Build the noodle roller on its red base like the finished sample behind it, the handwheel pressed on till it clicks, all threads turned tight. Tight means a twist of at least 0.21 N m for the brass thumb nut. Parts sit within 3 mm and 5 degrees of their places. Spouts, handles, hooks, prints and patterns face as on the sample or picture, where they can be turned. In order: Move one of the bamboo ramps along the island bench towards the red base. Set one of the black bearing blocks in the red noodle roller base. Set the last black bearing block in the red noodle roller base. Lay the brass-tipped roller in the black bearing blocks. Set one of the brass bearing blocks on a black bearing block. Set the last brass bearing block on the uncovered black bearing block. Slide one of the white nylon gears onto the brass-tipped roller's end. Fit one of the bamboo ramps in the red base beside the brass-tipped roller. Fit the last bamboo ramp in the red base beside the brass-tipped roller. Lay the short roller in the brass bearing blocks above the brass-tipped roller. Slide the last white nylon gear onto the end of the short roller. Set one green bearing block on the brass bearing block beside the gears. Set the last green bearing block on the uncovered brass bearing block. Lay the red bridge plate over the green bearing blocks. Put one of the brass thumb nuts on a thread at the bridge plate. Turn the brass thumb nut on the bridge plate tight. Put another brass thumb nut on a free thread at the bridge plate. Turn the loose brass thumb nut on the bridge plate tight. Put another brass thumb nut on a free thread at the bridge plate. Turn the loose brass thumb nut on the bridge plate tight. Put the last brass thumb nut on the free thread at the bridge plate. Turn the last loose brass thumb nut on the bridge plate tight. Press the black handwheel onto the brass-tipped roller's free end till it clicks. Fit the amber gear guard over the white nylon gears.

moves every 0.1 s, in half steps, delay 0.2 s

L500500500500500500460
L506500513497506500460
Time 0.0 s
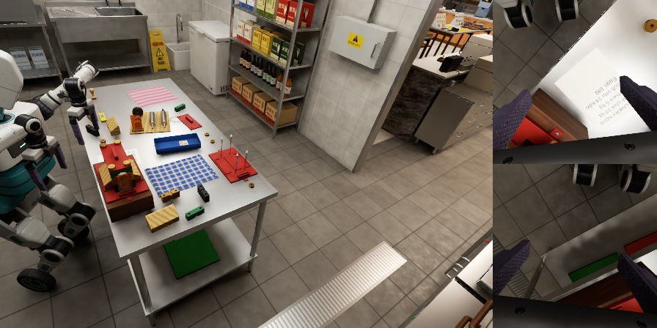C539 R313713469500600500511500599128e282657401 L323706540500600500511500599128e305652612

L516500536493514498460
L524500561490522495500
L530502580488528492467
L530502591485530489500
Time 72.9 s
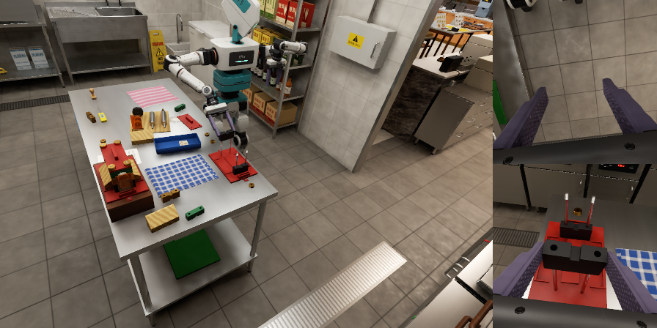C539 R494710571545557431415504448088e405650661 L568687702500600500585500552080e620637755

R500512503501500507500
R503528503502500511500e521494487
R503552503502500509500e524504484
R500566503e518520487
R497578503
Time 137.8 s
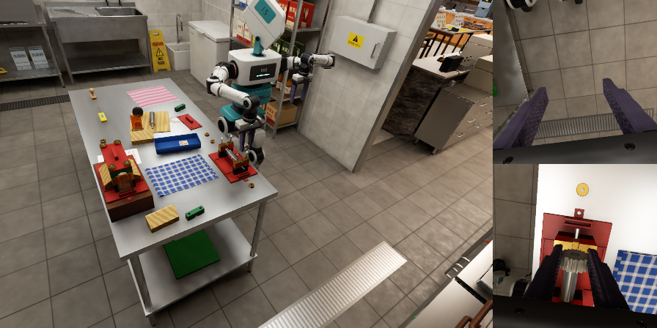C539 R520706529500600500414500448037e476649589 L604688644499600500585500552080e655637696

hold
hold
R500522497 B500500500
R502550490
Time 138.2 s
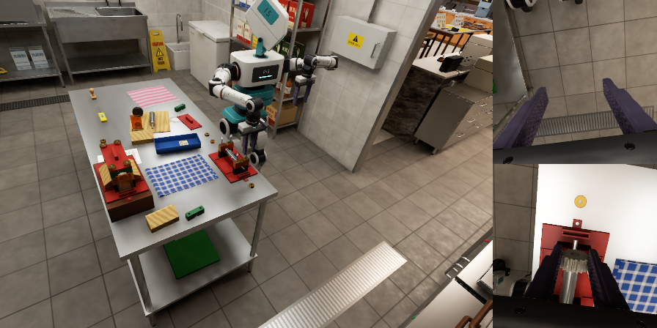C539 R522705527500600500414500448037e477649586 L606687641500600500585500552080e657637693

R504576486
R502590490
R502596496
R500592497
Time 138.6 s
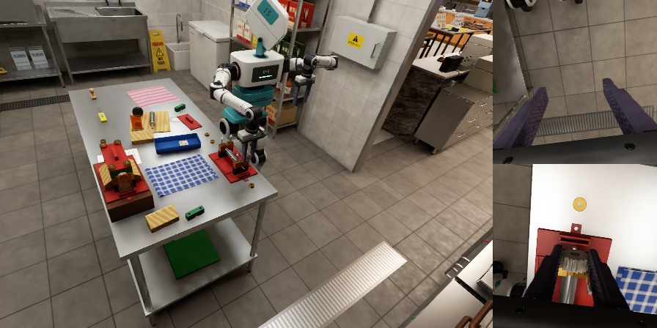C539 R522721524500600501414500448037e479656585 L606687641500600500585500552080e657637693

R500576497
R500556500
R501530502
hold
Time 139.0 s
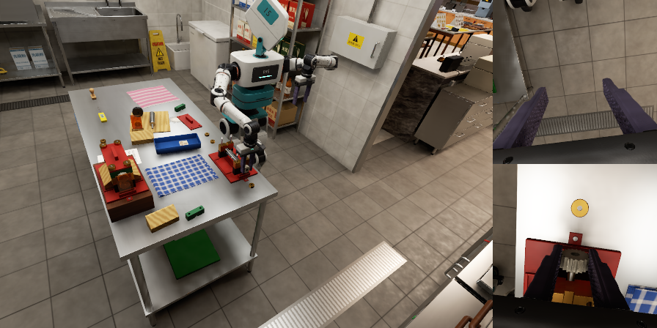C539 R522738524500600500414500448037e480663585 L606687641500600500585500552080e657637693

hold
hold
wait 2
R497500503
R494498505498502501500
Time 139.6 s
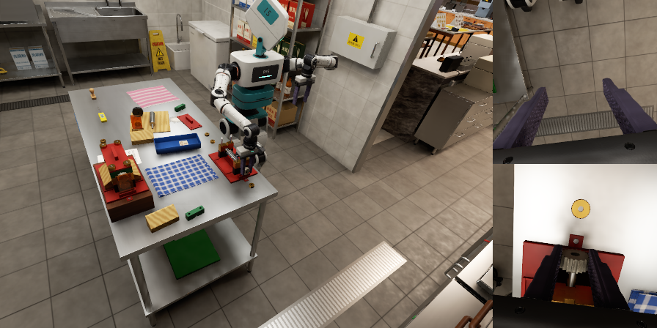C539 R523739524500600500414500448037e480664585 L606687641500600500585500552080e657637693

R494498508
R492500509
R494500511
R494500511
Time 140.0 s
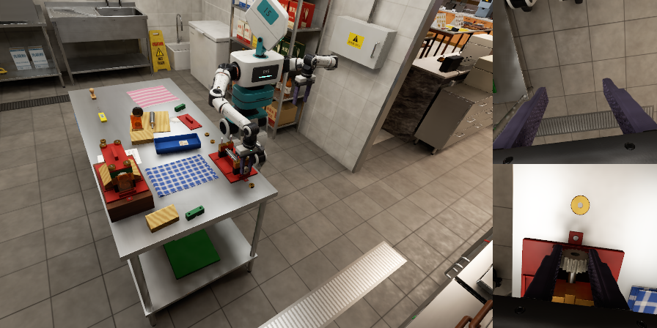C539 R521739526500600499414499449037e476664586 L606687641500600500585500552080e657637693

R494500511
R494500511
R495500510
R494500508
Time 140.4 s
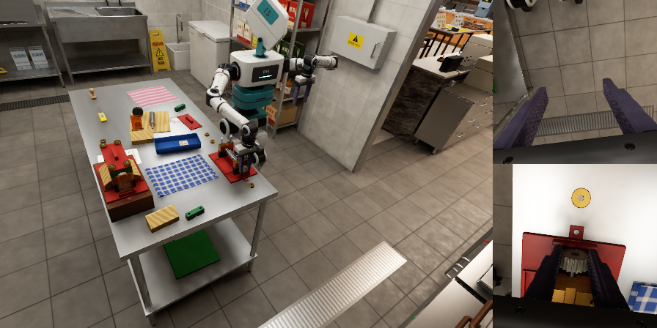C539 R520739528500600499414499449037e473663586 L606687641500600500585500552080e657637693

R495500510
R495498510
R495500507
hold
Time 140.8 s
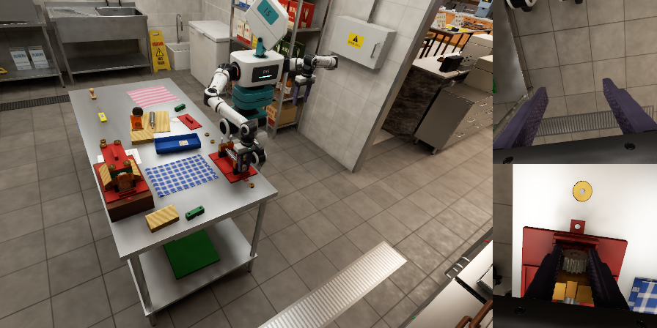C539 R519739530500600499414499449037e470663587 L606687641500600500585500552080e657637693

hold
R500500500500500500513
hold
hold
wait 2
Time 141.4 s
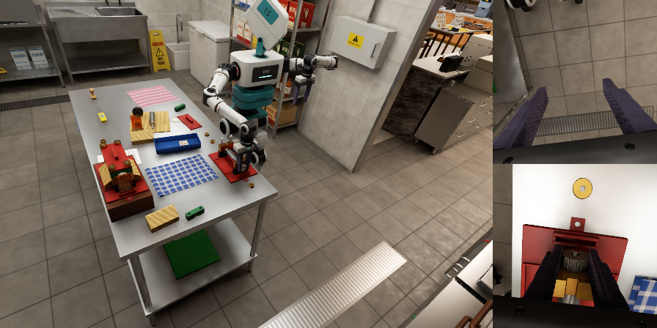C539 R519739530500600499414499449050e469663587 L606687641500600500585500552080e657637693

hold
R500470500
R500440500
R500414500
R497400500500500500535
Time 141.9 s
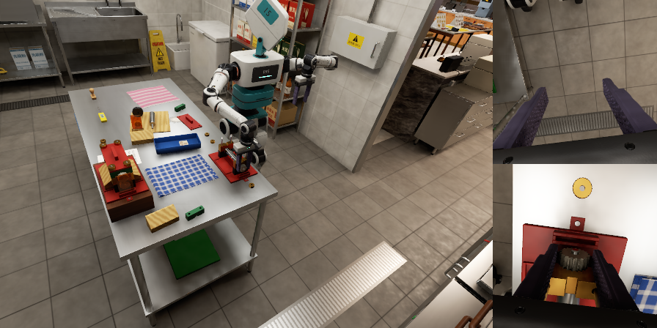C539 R519736530500600499414499449050e469662587 L606687641500600500585500552080e657637693

R487396501501496502500
R470404502503490503500
R438434502505478506500
R405466501508466506500
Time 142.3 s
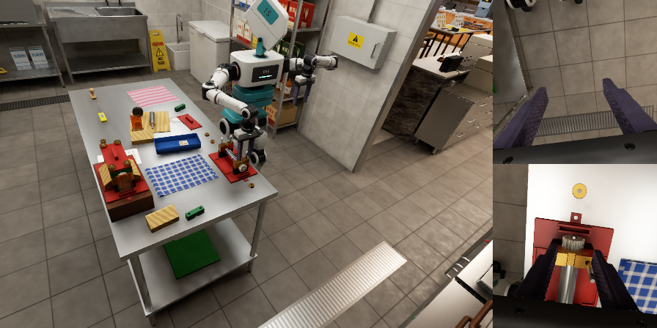C539 R517713530499600499415499447056e467652587 L606687641500600500585500552080e657637693

R391486500509460508500
R388492500508460509500
R387496501505460509500
R387500501504458510500
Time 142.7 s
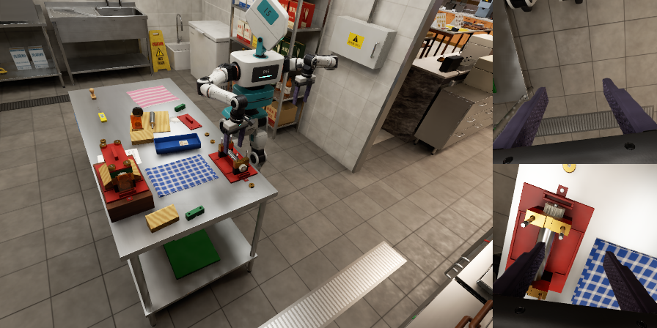C539 R496705530494600504432499427085e458651590 L606687641500600500585500552080e657637693

R388504500505458512500
R390508499505458512500
R388510500506460513500
R388514500505460514500
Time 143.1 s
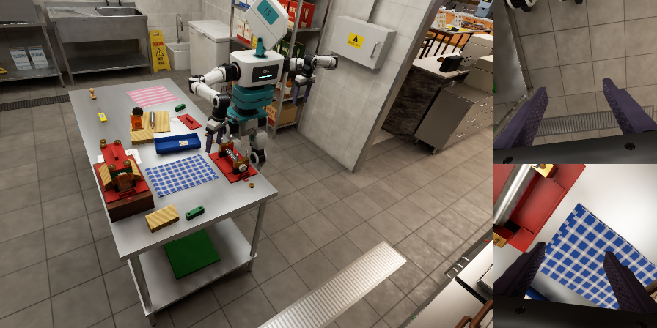C539 R474705530487599504454497411085e450651594 L606687641500600500585500552080e657637693

R390516499505460514500
R390518499503460513500
R388522497503460513500
R390524496502460514500
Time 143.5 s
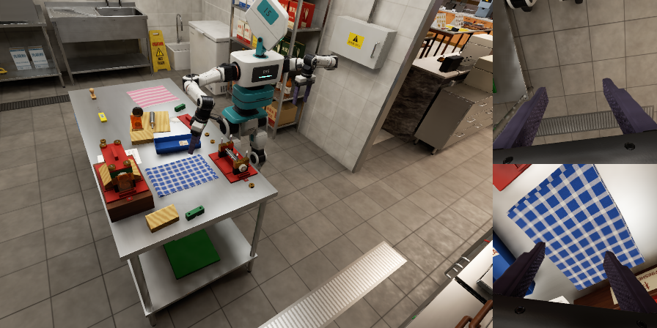C539 R446709530475597501488498401085e439653601 L606687641500600500585500552080e657637693

R393526496499460514500
R395528496496460511500
R395530496496460511500
R394532495496462511500
